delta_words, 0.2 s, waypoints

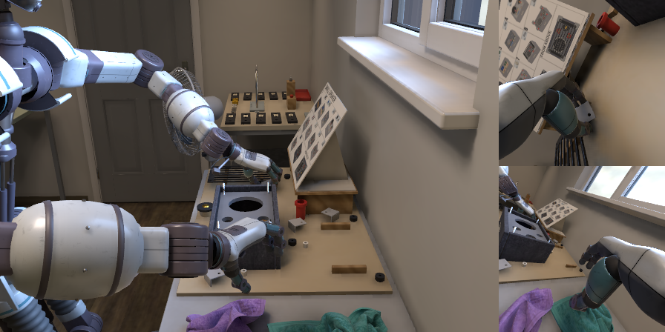R 6 551 835, 32 89 34, 60 -46 65, 81, tips 21 7 153, 34 109 155, 9 108 155. L 45 698 1604, 30 85 43, -94 21 26, 42, tips 21 -24 153, 34 -87 155, 9 -86 155. Base. Camera 1588, -1 37 93, 100 3 0

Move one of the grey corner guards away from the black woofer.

R right 0t500500500i500500500m500501500 L down 1 close 17t502485497i499507498m500504497 B500500500
